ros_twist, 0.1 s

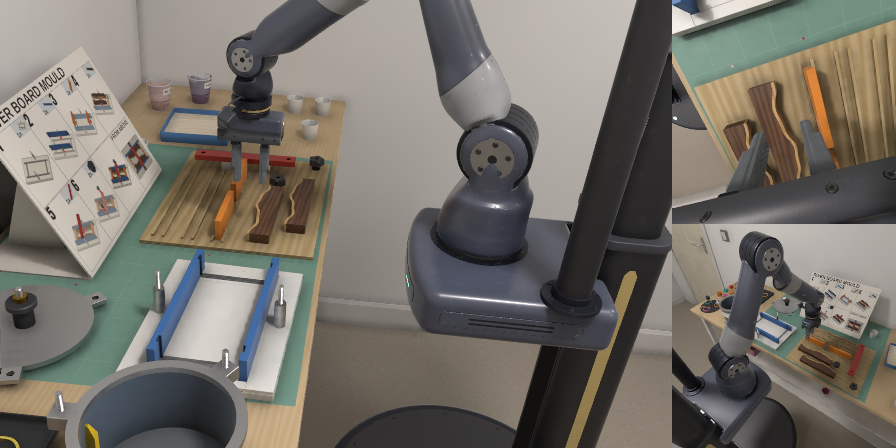R 469 -115 925, 0 1 -100, 100 -1 0, 35. Base. Camera 277 1021 1501, 2 -86 -50, -99 -7 8

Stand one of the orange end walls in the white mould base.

twist: {linear: {x: 0.073, y: -0.256, z: -0.008}, angular: {x: -0.01, y: 0.01, z: 0.04}}
gripper: {position: 0.035}
cmd_vel: {linear: {x: 0.000, y: 0.000}, angular: {z: 0.00}}
